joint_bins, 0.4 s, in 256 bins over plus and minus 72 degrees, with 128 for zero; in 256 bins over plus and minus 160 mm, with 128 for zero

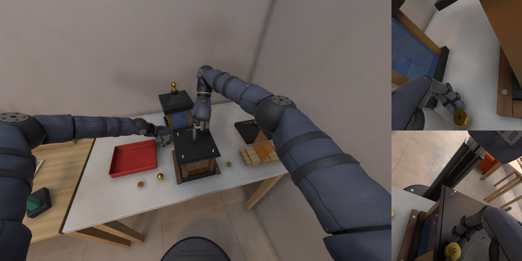R joints 91 -1 -95 34 122 -115 -133, 560 -37 178, 0 3 -100, -99 12 0, 19, tips 14 29 124, 24 63 125, 6 62 124, -10 43 56, -22 42 51. L joints 92 38 -123 85 82 -21 17, 613 160 15, 1 -1 -100, -78 63 -1, 34, tips 15 -22 125, 24 -71 126, 6 -71 126, -10 -40 66, -21 -39 60. Torso joints 696. Base. Head 0 45. Camera 132 1 590, 71 0 -70, 0 -100 0

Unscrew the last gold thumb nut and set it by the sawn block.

137 119 91 122 152 128 101 50 127 117 131 129 134 129 128 131 129 128 128 128 128 128 128 128 128 128 128 128 128 128 86 128 127 127 128 128 128 128 128 128 128 128 128 128 128 128 127 128 128 128 128 128
